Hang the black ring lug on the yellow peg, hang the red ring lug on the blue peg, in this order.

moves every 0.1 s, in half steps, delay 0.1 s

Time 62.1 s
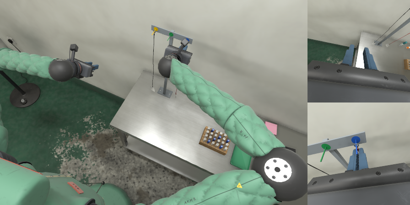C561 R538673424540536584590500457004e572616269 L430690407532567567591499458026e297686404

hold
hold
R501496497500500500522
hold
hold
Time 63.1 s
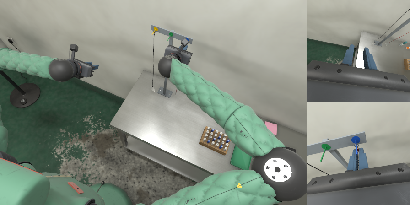C561 R538673424540536584590500457024e572616269 L430690407532567567591499458026e297686404

R498498494
R494498481
R486496463
R473496437
R461500414
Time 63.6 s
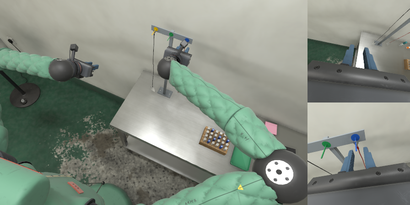C561 R537673421540536584590500457026e573616267 L430690407532567567591499458026e297686404

R459508402493500504500
R464518398485500507500
R473536399480500511500
R484552406478500509500
R498570417478502509500
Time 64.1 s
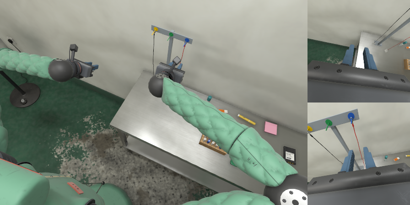C561 R528677397538544581591500458026e576615253 L430690407532567567591499458026e297686404

R509582425480500509500
R519590437482500510500
R524592444484500508500
R527594449485500507500
R529590455489500506500
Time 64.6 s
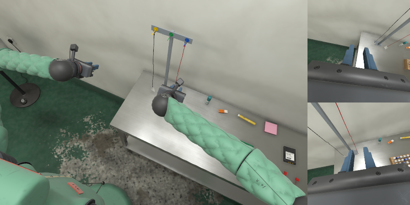C561 R530698379534560573590500457026e582622243 L430690407532567567591499458026e297687404

R527582462491500505500
R524568469492500502500
R518550477494500502500
R510532484496500501500
R504512492
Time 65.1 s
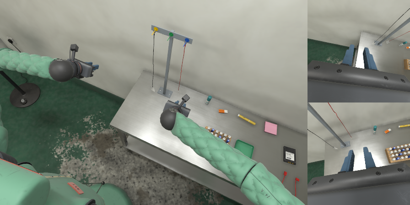C561 R537718371532566568591500458026e588634238 L430690407532567567591500458026e297687404

hold
hold
hold
hold
hold
